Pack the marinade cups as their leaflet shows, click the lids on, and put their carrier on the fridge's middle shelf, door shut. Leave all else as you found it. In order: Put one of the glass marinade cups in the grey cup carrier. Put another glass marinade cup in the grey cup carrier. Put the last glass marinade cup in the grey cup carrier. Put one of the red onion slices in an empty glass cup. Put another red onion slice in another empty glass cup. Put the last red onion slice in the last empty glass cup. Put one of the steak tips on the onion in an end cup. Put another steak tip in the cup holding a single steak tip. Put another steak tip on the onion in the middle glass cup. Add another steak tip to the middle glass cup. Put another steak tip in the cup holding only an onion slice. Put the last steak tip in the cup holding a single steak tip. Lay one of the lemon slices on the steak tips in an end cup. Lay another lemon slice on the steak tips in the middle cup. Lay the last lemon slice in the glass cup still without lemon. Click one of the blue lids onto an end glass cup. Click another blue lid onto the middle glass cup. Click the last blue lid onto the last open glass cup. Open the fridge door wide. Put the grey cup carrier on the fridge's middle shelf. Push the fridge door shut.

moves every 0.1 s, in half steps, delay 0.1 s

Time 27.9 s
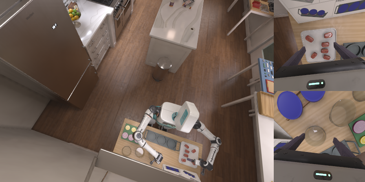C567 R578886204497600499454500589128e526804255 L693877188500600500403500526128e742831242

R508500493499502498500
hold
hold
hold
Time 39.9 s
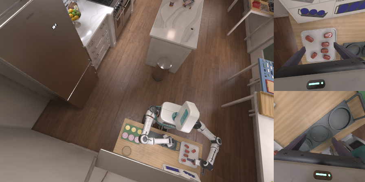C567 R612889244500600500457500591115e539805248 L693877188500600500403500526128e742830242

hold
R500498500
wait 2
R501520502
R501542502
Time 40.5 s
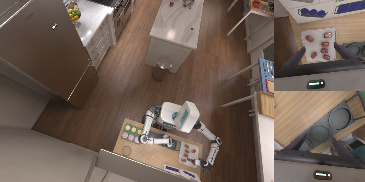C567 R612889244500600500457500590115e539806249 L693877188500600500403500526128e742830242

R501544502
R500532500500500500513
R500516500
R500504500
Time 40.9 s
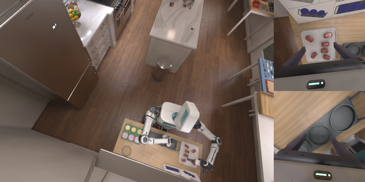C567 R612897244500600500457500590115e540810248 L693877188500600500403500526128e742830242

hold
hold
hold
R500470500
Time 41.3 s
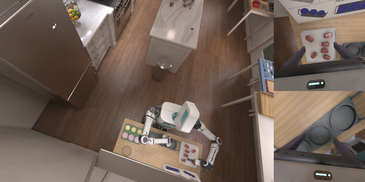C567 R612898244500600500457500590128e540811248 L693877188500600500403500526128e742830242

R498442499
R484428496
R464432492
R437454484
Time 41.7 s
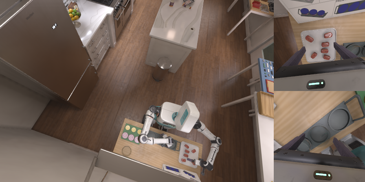C567 R610886243500600500457500590128e537805249 L693877188500600500403500526128e742830242

R411480477
R400496474500500500500
R398500475
R398500475
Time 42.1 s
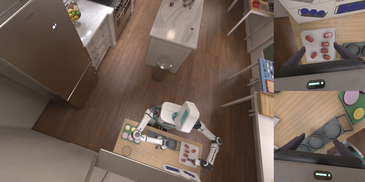C567 R591881238501600500457500590128e521802258 L693877188500600500403500526128e742830242

R398500473e440494558
R398500473
R398500473
R398500475
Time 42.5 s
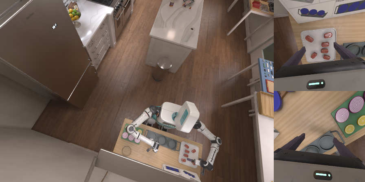C567 R568881232501600500457500590128e507801272 L693877188500600500403500526128e742830242

R398502473
R398502473
R398500473
R398498473
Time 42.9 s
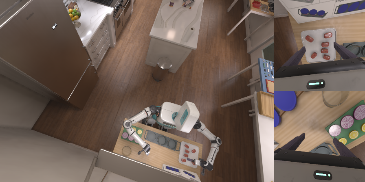C567 R546882226501600500457500590128e499803283 L693877188500600500403500526128e742830242

R398500473e486496529
R398500475
R398500475
R400506472
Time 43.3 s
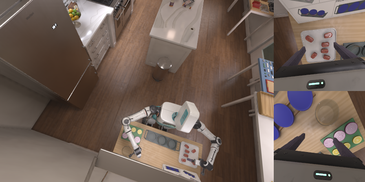C567 R523881221501600500457500590128e495803290 L693877188500600500403500526128e742830242

R402512473
R418522479
R441528485
R470520490
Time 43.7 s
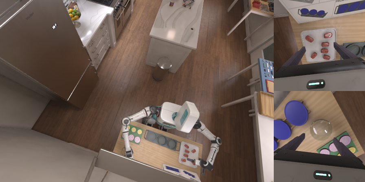C567 R504885216501600500457500590128e495806290 L693877188500600500403500526128e742830242

R491506497
hold
hold
hold
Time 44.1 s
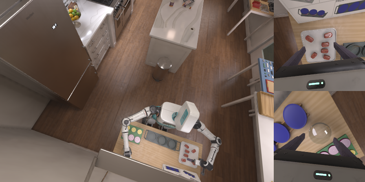C567 R501886215500600500457500590128e495807289 L693877188500600500403500526128e742830242

R493518498
R487536498
R491542499
R496540499
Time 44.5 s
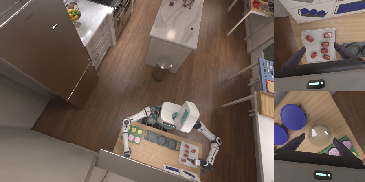C567 R499892215500600500457500590128e496808288 L693877188500600500403500526128e742830242

R499536498
R500532500
R500518500
R500506500
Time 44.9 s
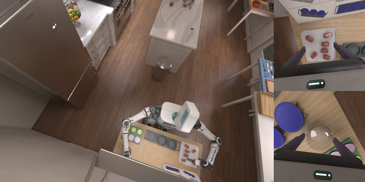C567 R499899215500600500457500591128e496812287 L693877188500600500403500526128e742830242

hold
R500500500498500501479
hold
R500500500500500500500
hold
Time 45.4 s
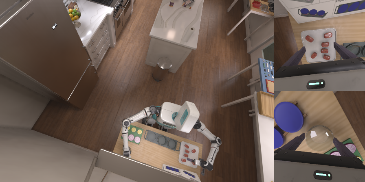C567 R499899215500600499457501590128e496812288 L693877188500600500403500526128e742830242

hold
hold
R500494500
R502472499
R504444501
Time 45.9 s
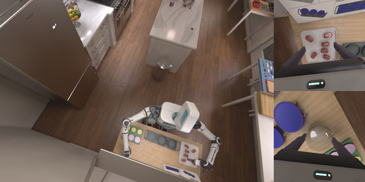C567 R499899215500600500457500590115e496812288 L693877188500600500403500526128e742830242

R517426509e494466514
R532424517e493464517
R554440527e492472521
R574462538e491482526
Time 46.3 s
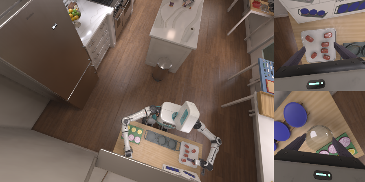C567 R504883217499600499458501591115e495806291 L693877188500600500403500526128e742830242

R586480543
R594494547
R596498546
R594498547
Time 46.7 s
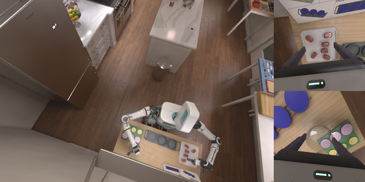C567 R524880227499600499458500591115e493803295 L693877188500600500403500526128e742830242

R594498547
R594500547
R594500547e511494474
R596500546e516490464
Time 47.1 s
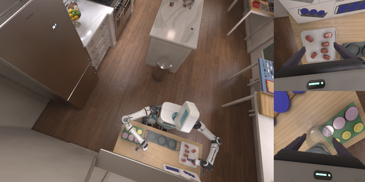C567 R544880237499600499458500591115e494803294 L693877188500600500403500526128e742830242

R594500547e522494456
R594500547e527492450
R594498547
R591498545
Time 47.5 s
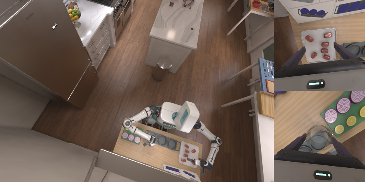C567 R565880247499600499458500591115e498801284 L693877188500600500403500526128e742830242

R579500539
R562500531
R534498517
R510498505
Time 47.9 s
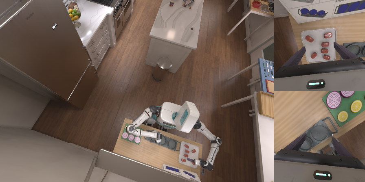C567 R579880254499600499458500591115e507800271 L693877188500600500403500526128e742830242

hold
hold
hold
R501518502
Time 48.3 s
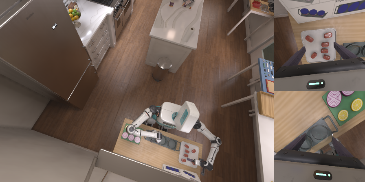C567 R580880255500600499457500590115e508800271 L693877188500600500403500526128e742830242

R501538502502500499500
R501548502
R502548499
R500544500
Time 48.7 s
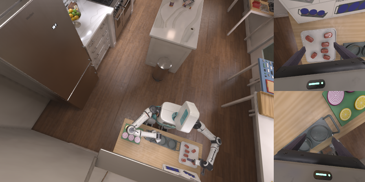C567 R581888256500600501457500590115e508805270 L693877188500600500403500526128e742830242

R500540500
R500532500
R500524500500500500513
R500514500
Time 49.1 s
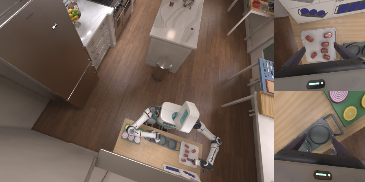C567 R581897255500600500457500591115e509810269 L693877188500600500403500526128e742830242

hold
hold
hold
hold
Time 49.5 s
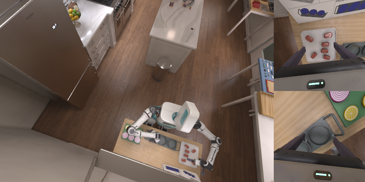C567 R581898256500600500457500591128e509812269 L693877188500600500403500526128e742830242

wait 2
R500472500e499478498
R498446499500500500464e497460503 Le500498500
R489432499
R474432496500502500500
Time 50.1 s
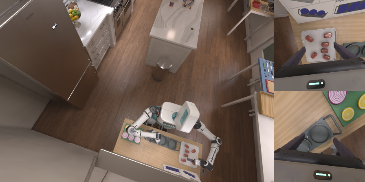C567 R580890255500600500457500590128e508807269 L693877188500600500403500526128e742830242

R445452490500506500500
R420476485501508502500
R406492480501508502500
R402500480501508502500
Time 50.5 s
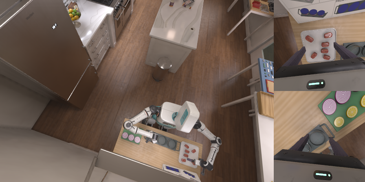C567 R567881253500600500461500592092e500802281 L693877188500600500403500526128e742830242

R402502480500508500500
R404506481500508500500
R409526482501508502500e483510553
R419544483499506502500e488512541
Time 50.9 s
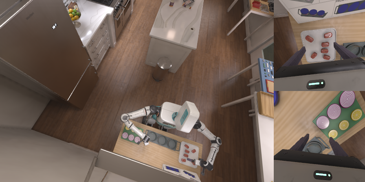C567 R545882248501600500467500594092e492804299 L693877188500600500403500526128e742830242

R442552488
R462550493
R482530495
R496510499501502502500
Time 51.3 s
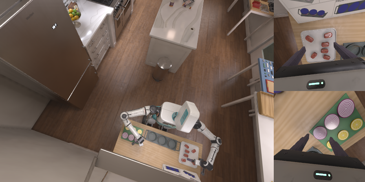C567 R534893246500600500469500595092e490807305 L693877188500600500403500526128e742830242

hold
hold
hold
R496526499
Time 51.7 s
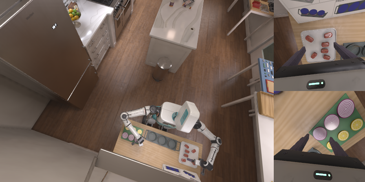C567 R534893246500600500470500595092e490807304 L693877188500600500403500526128e742830242

R492554500
R492560502499500498500
R496548501
R500526500
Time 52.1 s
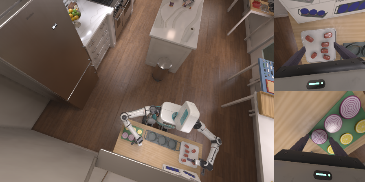C567 R532904246500600500470500595092e491811304 L693877188500600500403500526128e742830242

hold
R500500500
R500500500500500500481
hold
hold
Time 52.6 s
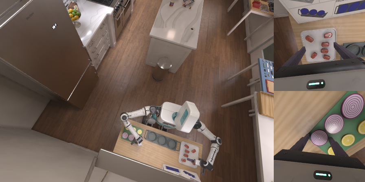C567 R533906246500600500470500595092e491812303 L693877188500600500403500526128e742830242

hold
R500494500
R502472499
R506446498
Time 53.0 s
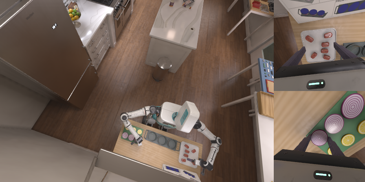C567 R533906246500600500470500595075e491812303 L693877188500600500403500526128e742830242

R516428499e499472502 Le499500498
R532426496e503468489
R556440493
R578456489
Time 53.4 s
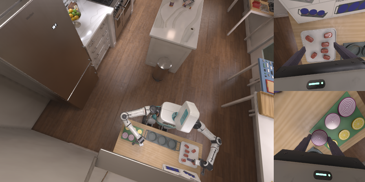C567 R536892246500600500470500595075e491807303 L693877188500600500403500526128e742830242

R593476489
R599492489
R603500488
R602500486e552496411
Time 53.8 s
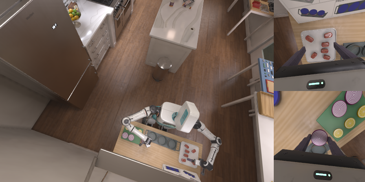C567 R556885243500600500470500595075e496804287 L693877188500600500403500526128e742830242

R602500486e563494412
R603500488e567498419
R603500488e577502422
R603500488
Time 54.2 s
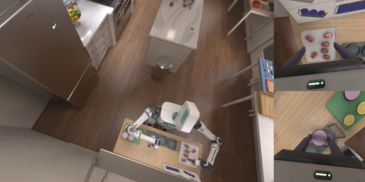C567 R575885241500600500470500595075e510803268 L693877188500600500403500526128e742830242

R603500488
R603500488
R603498488
R603500488
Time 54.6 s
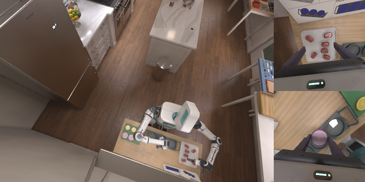C567 R598886238500600500470500595075e529805253 L693877188500600500403500526128e742829242

R602500486
R602500486
R603500488
R601498488
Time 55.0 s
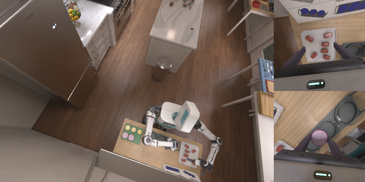C567 R624886235500600500470499595075e550806245 L693877188500600500403500526128e742829242

R586498488
R565500488
R536500493
hold
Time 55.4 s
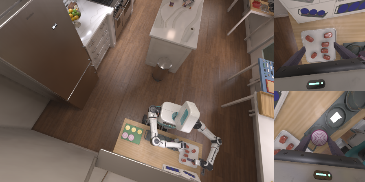C567 R643885233500600501470499595075e569808243 L693877188500600500403500526128e742829242

hold
hold
R499500498
hold
